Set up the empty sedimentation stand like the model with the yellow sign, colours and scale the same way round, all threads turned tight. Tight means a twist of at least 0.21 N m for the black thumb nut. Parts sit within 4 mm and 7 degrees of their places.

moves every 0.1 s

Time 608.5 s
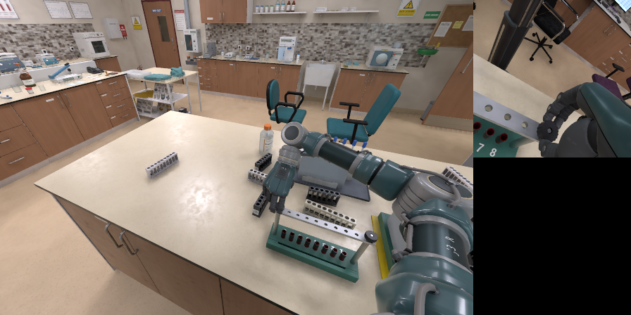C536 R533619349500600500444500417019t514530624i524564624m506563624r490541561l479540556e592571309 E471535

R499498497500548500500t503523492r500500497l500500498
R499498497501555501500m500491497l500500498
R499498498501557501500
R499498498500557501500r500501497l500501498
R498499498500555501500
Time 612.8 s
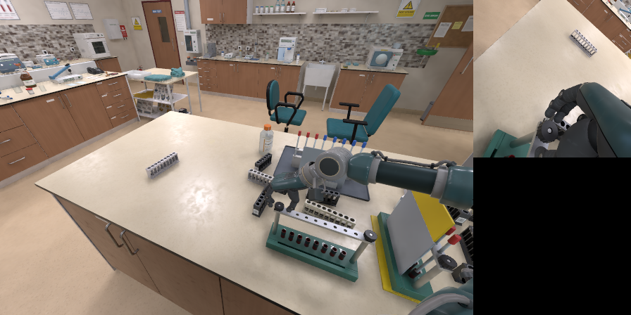C536 R534619350500600500409500542041t515519624i524574625m506575625r490541566l479539559e611551284 E471535

R498499499500458500500
R498499499500452500500
R499500499500446500500
R499500499500443500500
R499500499500443500500e467529540
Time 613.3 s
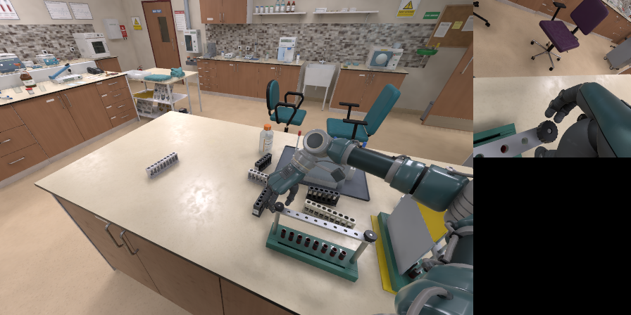C536 R533619350499600500411500454041t515519624i524574625m506575625r490541566l479539559e602566300 E471535

R498500498500443499500
R498499497500447498500
R499500497500466498500
R500500498500487499500
R502500497
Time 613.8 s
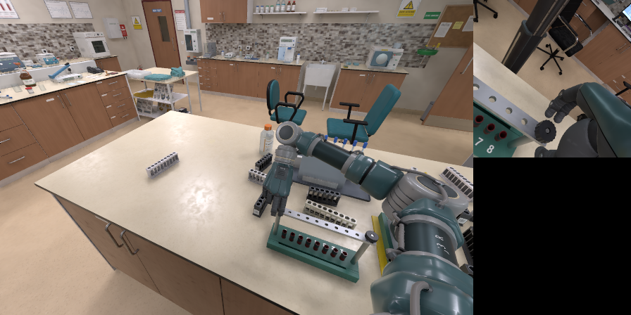C536 R533619350499600500464500407041t515519624i524574625m506575625r490541566l479539559e590573312 E471535

hold
Rt500503500i500498500m500498500
Rt500508500i500493500m500493500
R499499499500501499500t500512500i500489500m500489500
R500499498501502500500t499511500i500489500m500489500
